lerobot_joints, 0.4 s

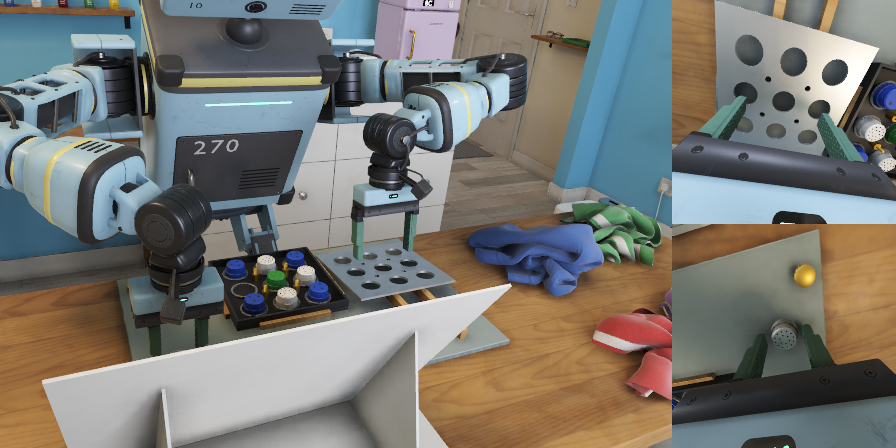R joints 125 36 -102 85 -86 81 -132, 581 -217 36, -1 -2 -100, 1 -100 2, 47. L joints 136 45 -109 127 86 -76 82, 432 179 62, 12 1 -99, 2 -100 -1, 94. Torso joints 349. Base. Camera 1213 -309 557, -80 40 -44, 41 91 8
{"right_j1.pos": 125.1, "right_j2.pos": 35.7, "right_j3.pos": -102.3, "right_j4.pos": 85.3, "right_j5.pos": -86.2, "right_j6.pos": 81.3, "right_j7.pos": -131.6, "right_grip.pos": 42, "left_j1.pos": 135.9, "left_j2.pos": 45.0, "left_j3.pos": -108.9, "left_j4.pos": 126.9, "left_j5.pos": 86.1, "left_j6.pos": -76.5, "left_j7.pos": 82.3, "left_grip.pos": 86, "t1.pos": 348.6, "forward.pos": 0.0, "left.pos": 0.0, "turn_left.pos": 0.0}

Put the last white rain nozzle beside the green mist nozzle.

{"right_j1.pos": 125.1, "right_j2.pos": 35.7, "right_j3.pos": -102.3, "right_j4.pos": 85.4, "right_j5.pos": -86.2, "right_j6.pos": 81.3, "right_j7.pos": -131.6, "right_grip.pos": 16, "left_j1.pos": 135.9, "left_j2.pos": 45.0, "left_j3.pos": -108.9, "left_j4.pos": 126.9, "left_j5.pos": 86.1, "left_j6.pos": -76.5, "left_j7.pos": 82.3, "left_grip.pos": 86, "t1.pos": 348.6, "forward.pos": 0.0, "left.pos": -0.1, "turn_left.pos": 0.0}
